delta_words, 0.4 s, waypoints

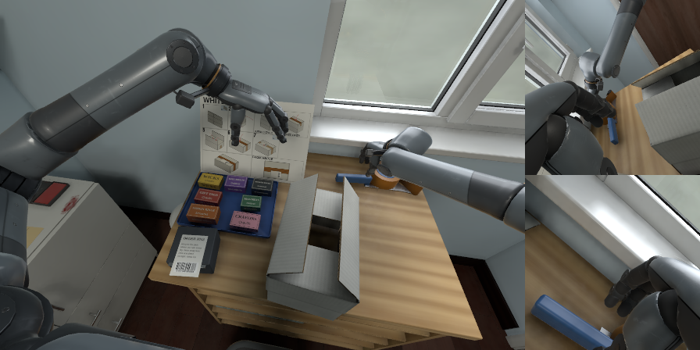R 369 559 544, -1 100 1, 8 -1 100, 46, tips 17 16 123, 26 78 124, 6 78 124, -15 79 121. L -9 321 406, 14 99 0, -99 14 -4, 95, tips 17 9 123, 29 -102 125, 6 -103 125, -18 -102 121. Base. Camera 672, 0 74 67, 100 0 0

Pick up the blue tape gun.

R right 1 down 79 away 17t500501500i500501500m500501500r500500500 L right 0 close 1t500500500i500500500m500500499r500500500 B500500500
